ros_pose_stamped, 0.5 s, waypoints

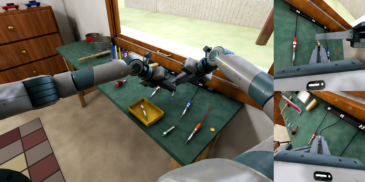R 756 -400 72, 46 49 -74, -4 -82 -57, 11. L 714 -379 60, 28 -69 -66, -37 -72 59, 8. Camera 110 -277 516, 78 10 -62, 9 -99 -5
right_pose: {position: {x: 0.7556, y: -0.3996, z: 0.0717}, orientation: {x: -0.929, y: 0.088, z: -0.220, w: 0.286}}
right_gripper: {position: 0.0110}
left_pose: {position: {x: 0.7135, y: -0.3789, z: 0.0597}, orientation: {x: 0.903, y: -0.125, z: 0.206, w: 0.355}}
left_gripper: {position: 0.0084}

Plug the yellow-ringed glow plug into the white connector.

right_pose: {position: {x: 0.7466, y: -0.3979, z: 0.0647}, orientation: {x: -0.934, y: 0.085, z: -0.203, w: 0.281}}
right_gripper: {position: 0.0000}
left_pose: {position: {x: 0.7274, y: -0.3788, z: 0.0653}, orientation: {x: 0.900, y: -0.119, z: 0.220, w: 0.356}}
left_gripper: {position: 0.0000}
